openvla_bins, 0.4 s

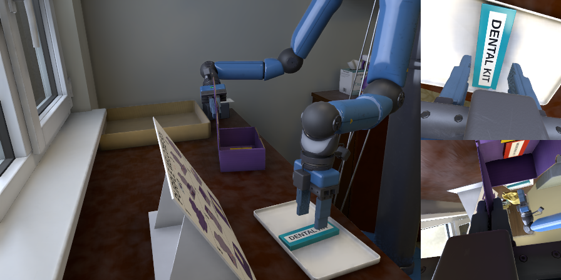R 23 -97 1291, 12 81 -57, 99 -11 5, 8. L 227 170 794, 1 95 32, -39 -29 87, 53. Base. Camera 503, -5 -94 -34

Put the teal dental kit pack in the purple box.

128 128 128 128 128 128 0 125 153 135 128 128 129 143 128 128 128
